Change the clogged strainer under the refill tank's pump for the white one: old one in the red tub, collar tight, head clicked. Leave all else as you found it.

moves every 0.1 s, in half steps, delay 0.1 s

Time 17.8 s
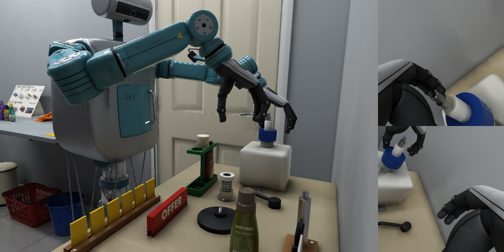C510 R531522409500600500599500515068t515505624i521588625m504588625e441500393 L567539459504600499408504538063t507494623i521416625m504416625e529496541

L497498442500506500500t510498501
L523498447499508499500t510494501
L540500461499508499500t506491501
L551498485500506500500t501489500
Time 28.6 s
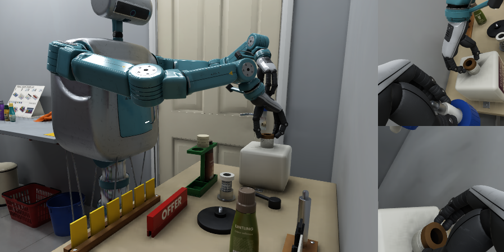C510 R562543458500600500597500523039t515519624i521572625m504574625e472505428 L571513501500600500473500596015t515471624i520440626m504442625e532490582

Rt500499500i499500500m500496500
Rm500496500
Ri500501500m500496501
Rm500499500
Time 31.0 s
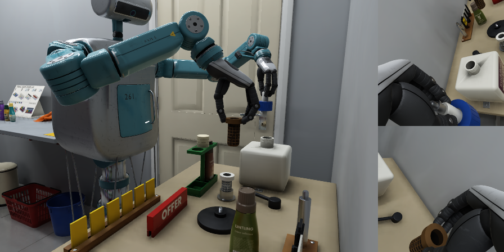C510 R524523402500600500598500479033t515521624i521568625m504568625e434500389 L571513501500600500473500596015t515471624i520440626m504442625e532490582

R437500407500524500500
R438500408499522501500
R437500407499522501500
R436500408500522500500
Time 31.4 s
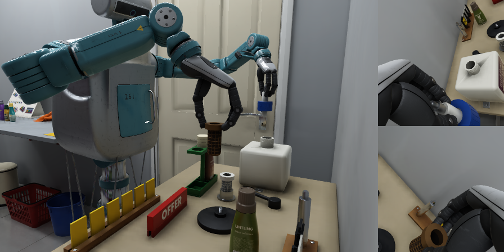C510 R511523382500600500593500463033t515521624i521568625m504568625e420499385 L571513501500600500473500596015t515471624i520440626m504442625e532490582

R436500408500522500500
R437500407500522500500
R437500407499522501500
R438500408499524501500e455480495
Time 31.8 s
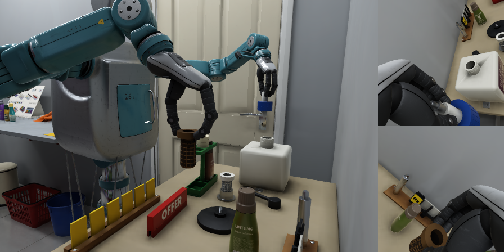C510 R497523362500600500585500448033t515521624i521568625m504568625e408497383 L571513501500600500473500596015t515471624i520440626m504442625e532490582

R437506410500524500500e459482497
R438514411500522500500
R447540425500516500500
R459568442499510501500
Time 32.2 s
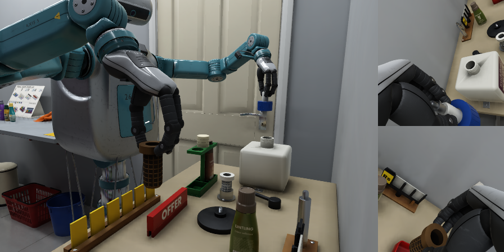C510 R485527343500600500577500436033t515521624i521568625m504568625e400495383 L571513501500600500473500596015t515471624i520440626m504442625e532490582

R474580461499506501500
R485576478
R493562487
R496546493t502514498
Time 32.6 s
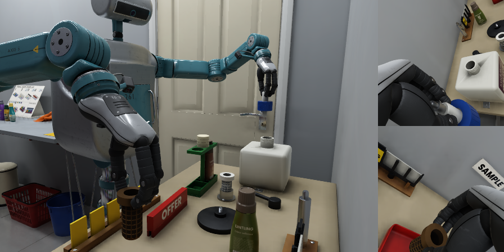C510 R481542337499600500575501434033t515521624i521568625m504568625e397499383 L571513501500600500473500596015t515471624i520440626m504442625e532490582

R497524497
hold
R500500500
hold
R500504500
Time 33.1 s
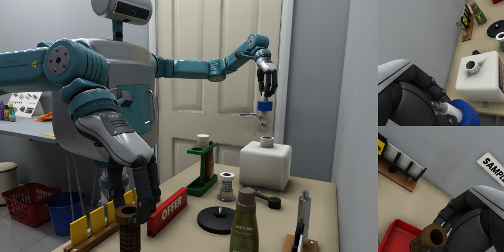C510 R480545337499600500575500434033t516521625i521569625m504568625e396499383 L571513501500600500473500596015t515471624i520440626m504442625e532490582

R500522500
R501544499
R501562499
R501570499
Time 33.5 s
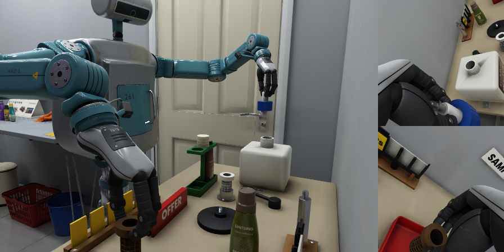C510 R481554337499600500575500434033t516521625i521569625m504568625e397502384 L571513501500600500473500596015t515471624i520440626m504442625e532490582

R500562500
R500548500
R501532501
R500522500
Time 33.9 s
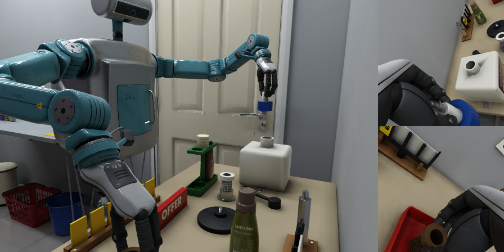C510 R481564337499600500575501434033t516521625i521569625m504568625e398506385 L571513501500600500473500596015t515471624i520440626m504442625e532490582

hold
hold
hold
Rt500507499i500496499m500498499
Rt499500500i500499500m500499500
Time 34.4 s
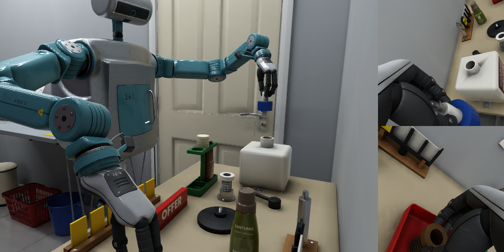C510 R481566337499600500575500434033t516521625i521569625m504568625e399506385 L571513501500600500473500596015t515471624i520440626m504442625e532490582

Rt500499500i500501500m500501500
Rt500499500i500502500m500502500
R500498500t500499500i500502500m500503500
R500492500t500498500i500503500m500503500
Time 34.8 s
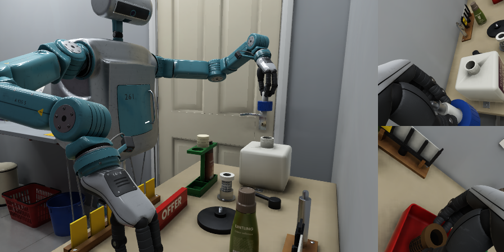C510 R481566337499600500575500434037t515518625i521571625m504570625e399506385 L571513501500600500473500596015t515471624i520440626m504442625e532490582

R500474500t500493500i500509500m500509500
R500454500t500488500i500514500m500514500
R501432501t500487500i500515500m500516500
R503416506
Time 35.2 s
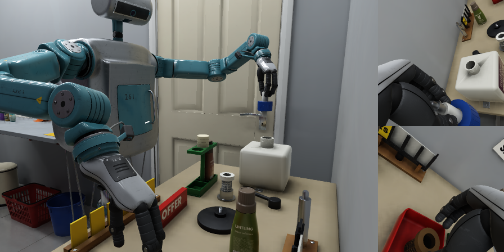C510 R481556337499600500575500434062t515508625i521585626m504584625e397503384 L571513501500600500473500596015t515471624i520440626m504442625e532490582

R505406513501496499500i500505500
R510406524501492499500e497468494
R527430550500482500500
R541460575500470500500
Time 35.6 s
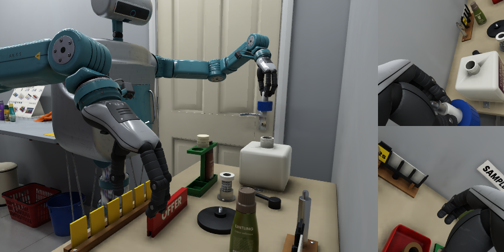C510 R484538342500600500579500439071t515503625i521590626m504589625e397498383 L571513501500600500473500596015t515471624i520440626m504442625e532490582

R547484589500464500500t500501500
R549496594500464500500
R549500596501462501500
R548500595501462501500
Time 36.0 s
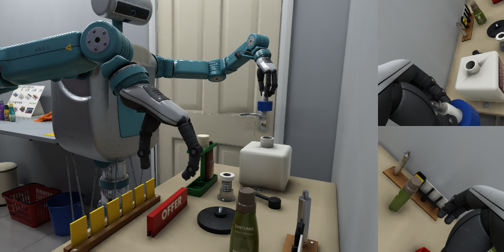C510 R494536362500600500592500462071t515504625i521590626m504589625e401499383 L571513501500600500473500596015t515471624i520440626m504442625e532490582

R549500594501462499500
R549502594501462499500
R549500594500464500500
R550500595500464500500e552510506
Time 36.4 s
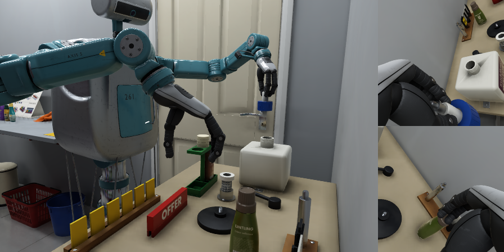C510 R504536382500600500599500489071t515504625i521590626m504589625e409503384 L571513501500600500473500596015t515471624i520440626m504442625e532490582

R550500595500462500500
R549500594500462500500
R549500594501464499500
R549500594501464499500
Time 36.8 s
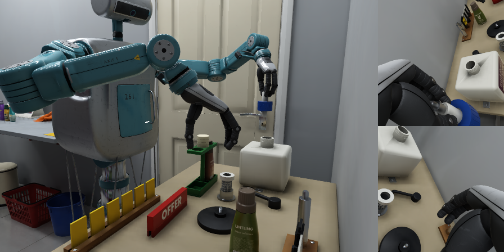C510 R514536403500600499599500516071t515504625i521590626m504589625e422506386 L571513501500600500473500596015t515471624i520440626m504442625e532490582

R549500594500462500500
R546506591500464500500
R542528578500474500500
R533550561500484500500
